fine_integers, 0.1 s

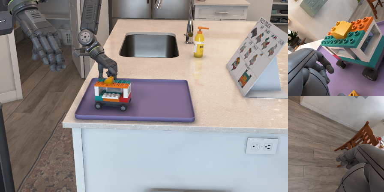R 575 -81 339, 0 0 -100, 100 0 0, 81, tips 13 -10 103, 18 89 104, 3 90 105, -11 90 102, -24 88 86. L 271 406 68, 19 0 -98, -98 -3 -19, 25, tips 13 -13 90, 13 -65 91, 6 -37 62, -8 -34 55, -18 -33 50. Base. Camera 1247 -535 588, -59 70 -40, 76 64 1
57542,-8093,33876,22214,22211,-42,8060,1255,-1036,10329,1774,8899,10427,331,8962,10528,-1054,8990,10218,-2366,8784,8576,27063,40578,6843,-21594,20906,-2028,2531,1330,-1301,9044,1324,-6530,9127,565,-3654,6213,-848,-3415,5544,-1757,-3329,5003,0,0,0

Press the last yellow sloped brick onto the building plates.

57556,-8122,33859,22219,22218,-36,8060,1252,-1034,10330,1776,8898,10428,330,8961,10529,-1056,8989,10218,-2368,8783,8577,26387,41078,4069,-22820,19048,-1960,2498,1323,-1284,9041,1344,-6515,9092,564,-3655,6222,-892,-3477,5474,-1725,-3330,5001,6,-14,1
